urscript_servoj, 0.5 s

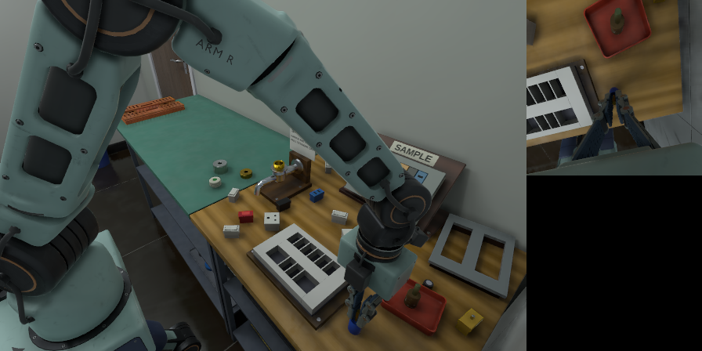R joints 43 32 11 106 -9 42 -28, 425 -269 58, 0 0 -100, 2 -100 0, 8. Torso joints 335. Base. Camera 130 -399 560, 48 68 -55, 80 -60 -4
servoj([0.7475, 0.5655, 0.1903, 1.8571, -0.1545, 0.7318, -0.4885])
rq_move(240)
set_torso([0.335])
set_base([0.000, 0.000, 0.0000])

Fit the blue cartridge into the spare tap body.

servoj([0.7581, 0.4923, 0.2032, 1.8348, -0.1321, 0.8259, -0.5063])
rq_move(255)
